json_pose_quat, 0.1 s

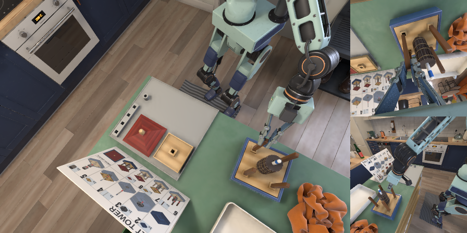R 412 489 223, 46 20 -86, -42 91 -1, 12. Base. Camera 679 473 879, -13 -35 -93, -78 62 -13
{"arm": {"position": [0.412, 0.489, 0.223], "rotation": [0.255, -0.210, 0.943, 0.051], "gripper": 0.012}, "base": [0.000, 0.000, 0.000]}

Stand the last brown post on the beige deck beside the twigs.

{"arm": {"position": [0.411, 0.490, 0.218], "gripper": 0.000}}
